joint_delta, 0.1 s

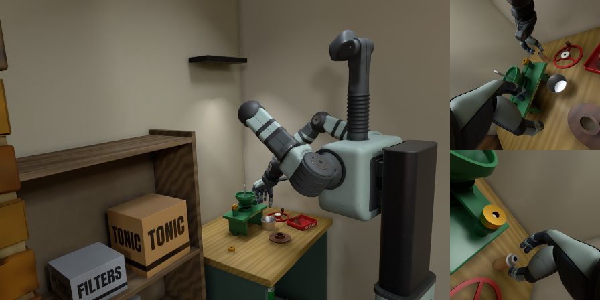R joints 113 10 19 77 8 -1 -25, 644 -153 94, -1 0 -100, 97 25 -1, 40, tips 12 13 105, 20 66 106, 5 65 105, -8 34 55. L joints 127 1 52 119 51 20 12, 454 10 158, 1 2 -100, -98 18 -1, 52, tips 13 -7 104, 20 -71 105, 5 -72 105, -9 -33 55. Torso joints 759. Base. Camera -462 957 639, 76 -62 -18, -64 -77 -5

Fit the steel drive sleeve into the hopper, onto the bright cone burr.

R499500500499500500500501t500500500i500501499m500500500r500500499 L460451493520495562525501t500500500i500500500m500500500r500500499 B500500500
